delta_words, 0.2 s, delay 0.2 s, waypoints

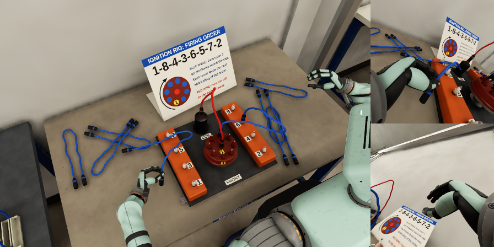R 454 784 717, -95 30 10, -28 -94 20, 22, tips 12 22 104, 20 57 105, 5 57 105. L -120 950 428, 79 37 49, 57 -13 -81, 3, tips 14 -32 104, 20 -48 106, 6 -46 105. Base. Camera 1052, -2 83 56, 100 3 0

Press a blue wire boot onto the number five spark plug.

R right 0 tipnear 1 open 1t500500500i500500500m500501500 L right 40 up 35 away 34 tipaway 11 ccw 7 tipright 10 close 3t501483493i498510496m499508496 B500500500
